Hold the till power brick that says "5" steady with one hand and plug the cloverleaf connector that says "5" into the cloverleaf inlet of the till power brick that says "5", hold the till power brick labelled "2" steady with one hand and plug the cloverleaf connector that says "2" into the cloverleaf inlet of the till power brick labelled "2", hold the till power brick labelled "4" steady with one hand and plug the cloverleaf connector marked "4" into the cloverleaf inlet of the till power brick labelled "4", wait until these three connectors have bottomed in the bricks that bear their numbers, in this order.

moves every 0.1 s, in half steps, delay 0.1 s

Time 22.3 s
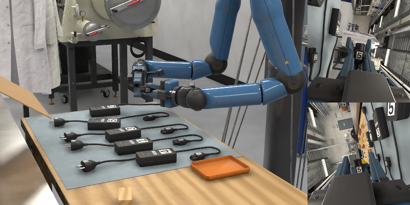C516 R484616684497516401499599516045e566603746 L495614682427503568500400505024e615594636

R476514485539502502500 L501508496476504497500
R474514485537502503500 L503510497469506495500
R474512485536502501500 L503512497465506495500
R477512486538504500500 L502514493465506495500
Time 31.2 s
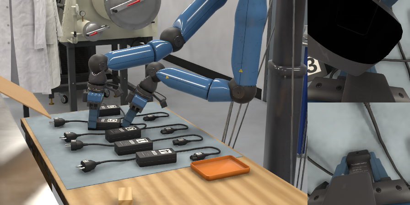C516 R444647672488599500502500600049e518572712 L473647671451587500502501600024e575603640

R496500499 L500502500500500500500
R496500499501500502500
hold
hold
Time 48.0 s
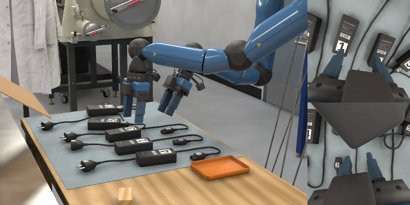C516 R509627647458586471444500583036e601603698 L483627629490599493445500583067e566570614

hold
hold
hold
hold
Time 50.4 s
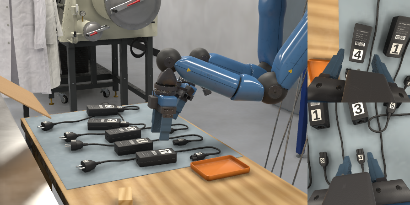C516 R515636659454586479459500591039e613603703 L504630593489599495467501594067e587589596

R501548502 L439546482
R501546502 L456550487
R501538502 L479550494
R503520501 L495546497
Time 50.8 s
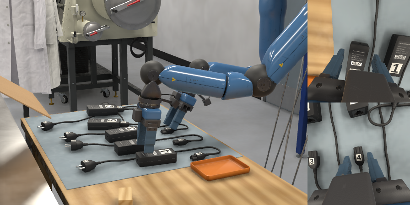C516 R515646659454587479459500591039e614603704 L493640589489599496468501595067e579584595

L499538498
L500520500
R500500500 L500506500
hold
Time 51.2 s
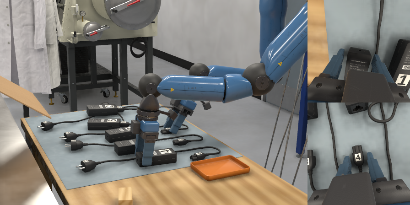C516 R515647659454586479459500591039e615603704 L493647589489599496468501595067e579584595

R500500500500500500460 L500500500500500500460
L501498502500500500460
L501498502500500500460
hold
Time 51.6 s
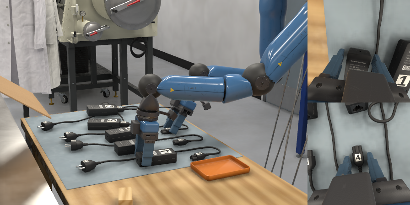C516 R515648659454586479459500591039e614603704 L493647589489599496468501595067e579584595

hold
L500500500500500500460
L500500500500500500490
L500500500500500500490
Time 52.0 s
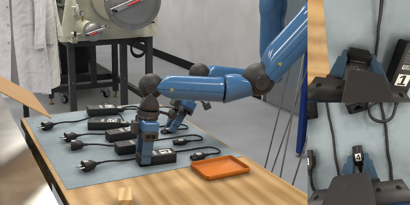C516 R515648659454586479459500591023e615603704 L493647589489599496468501595050e579584595

L500500500500500500490
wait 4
R500470500 L496496493500492500500
R500442494 L492492488500484500500
R505438463500498500500 L488492483500480500500
R510450432500496500500 L486496481500478500500
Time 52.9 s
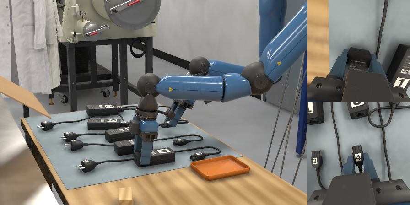C516 R515640658454586479459500591023e614603704 L491646588489599495460501592050e578583594

R511470410500496500500 L487500485501480502500
R514486399500494500500 L493502492500486500500
R516492398499494498500 L499500496
R516494398497494499500
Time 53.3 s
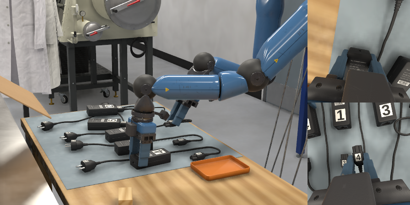C516 R518634638455586478456499590023e606603700 L489647585490599493449501586050e575580593

R516494398498492501500
R516494398500492500500
R514500401500494500500
R512510412500496500500
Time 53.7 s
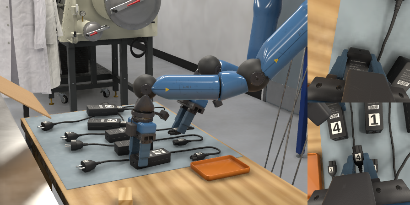C516 R521633615456586476451500587023e598602690 L489647585490599493449501586050e575580593

R506528439
R498544467497498499500 L500498500
R494548487
R493542498
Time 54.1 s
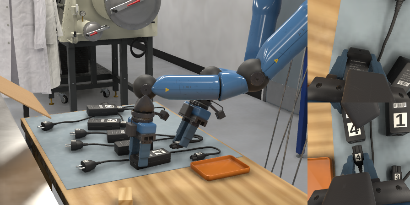C516 R521642603457587475450500587023e594600682 L489647585490599493449501586050e575580593

R496524501
R500508500
hold
hold
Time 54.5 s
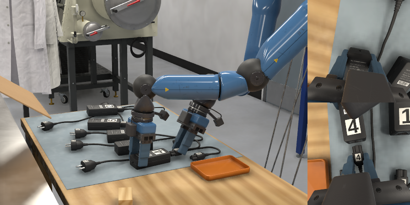C516 R521645603457586474450501587023e594600682 L489647585490599493449501586050e575580593

R495502497
R490504495501500502500
R489502493
R492500494
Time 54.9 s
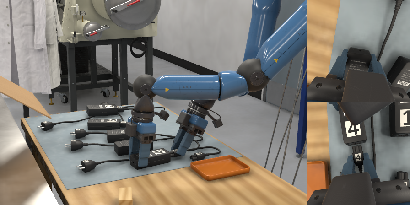C516 R519646602456586475450500587023e592600681 L489647585490599493449501586050e575580593

R490500495
R490498495 L503498501502500499500
hold
hold
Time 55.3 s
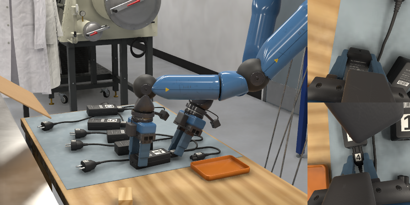C516 R517646601456586475450500587023e591599680 L489647585489599494449500586050e575580593

hold
R494500496 L505500503501500497500
R489500493499500503500 L508500504
R487498492 L510500505503500495500
R487498492499500503500 L511500507
